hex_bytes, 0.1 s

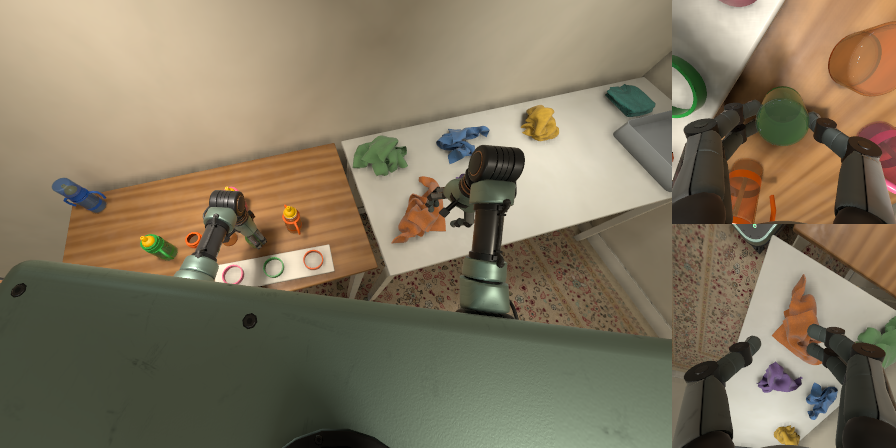R 295 626 321, -1 100 7, -69 -6 72, 51, tips 0 -35 145, 12 33 146, -12 34 146. L -287 832 339, 0 100 0, -74 0 67, 47, tips 0 32 145, 12 -32 146, -12 -32 146. Base. Camera 874, 0 91 42, 100 0 0

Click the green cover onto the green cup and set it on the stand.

8008008008008008009718008008008008008008008008007F38187428187EF7E4BD7800800800800800800800800800800800800
